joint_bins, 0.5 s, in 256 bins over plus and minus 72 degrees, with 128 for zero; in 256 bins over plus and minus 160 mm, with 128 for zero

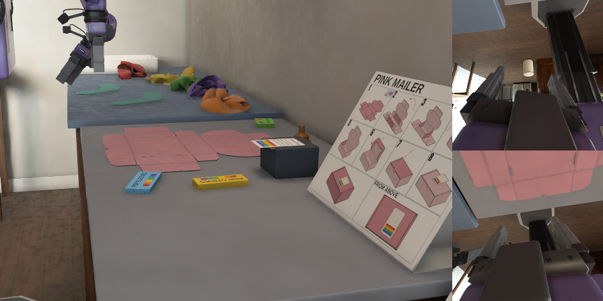R joints 155 -10 49 108 -2 -57 75, 354 54 230, 0 0 -100, 0 -100 0, 94. L joints 151 9 -4 127 8 -72 6, 269 290 166, -61 2 -79, -25 -95 17, 94. Torso joints 755. Base. Camera 228 -1653 401, 28 93 -24, 96 -29 1

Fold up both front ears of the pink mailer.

128 128 128 128 128 128 128 255 102 176 171 126 64 122 186 255 129 128 128 128
